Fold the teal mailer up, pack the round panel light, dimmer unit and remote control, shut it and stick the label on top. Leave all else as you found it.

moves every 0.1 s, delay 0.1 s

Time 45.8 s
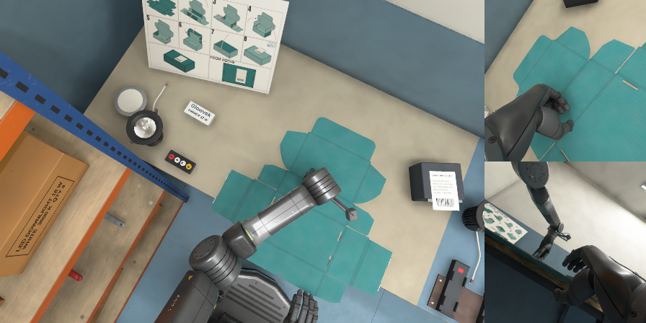C577 R542751207529534589511406532050t515514625i521580625m504579625r488580622l473582609e561722097 L552740279471591469438458434020t515471624i521436625m504435625r488435622l472433609e485693237

hold
R500500501 L500500501
hold
hold
R499499505 L496504502
R498499510 L493509503
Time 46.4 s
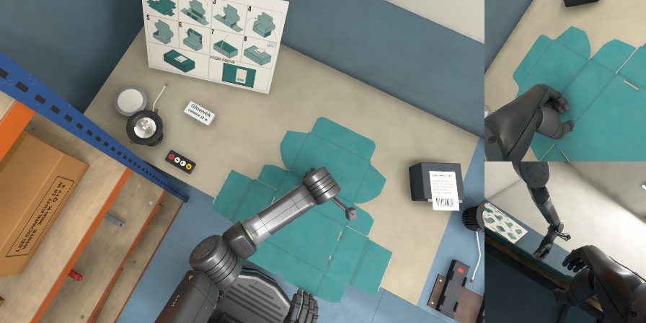C577 R542751208529534589511406532050t515514625i521580625m504579625r488580622l473582609e561722097 L552740279471591469438458434020t515471624i521436625m504435625r488435622l472433609e485693237

R497499513 L491514504
R497499514 L491513504
R500499516e495503510 L492511503500499500500
R504497518e497503510 L494508502
R507485519e501502506 L495507501i500497501m500499501
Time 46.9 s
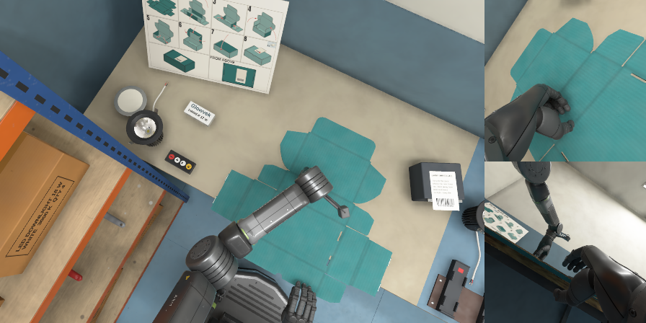C577 R541751214529534589511406532050t515514625i521580625m504579625r488580622l473582609e559723102 L549745281472591469438458434019t515471624i521438624m504437624r488435622l472433609e482695237

R509471519e503500500
R507458514498499500500e501497491 Li500494502m500497502
R504450510497499501500
R504446509496500501500 Li500492502m499496503
R506447513497500501500 Li500492502m499495503
